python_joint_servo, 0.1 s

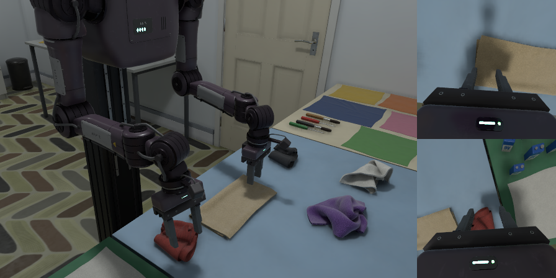R joints -7 0 4 104 -15 -85 24, 457 -236 882, 21 -1 -98, -22 -97 -4, 58. L joints -4 1 -9 94 -17 -90 29, 418 147 831, 0 0 -100, 5 -100 0, 42. Torso joints 860. Base. Camera 853 -688 1425, -53 72 -45, 80 60 2
right.servo_j([-0.119, 0.004, 0.076, 1.821, -0.269, -1.489, 0.422])
right.gripper.move(0.058)
left.servo_j([-0.075, 0.012, -0.161, 1.648, -0.289, -1.572, 0.499])
left.gripper.move(0.042)
torso.move(0.860)
base.move(0.000, 0.000, 0.000)

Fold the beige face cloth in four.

right.servo_j([-0.119, -0.004, 0.090, 1.821, -0.295, -1.485, 0.387])
left.servo_j([-0.063, 0.026, -0.171, 1.590, -0.306, -1.521, 0.470])
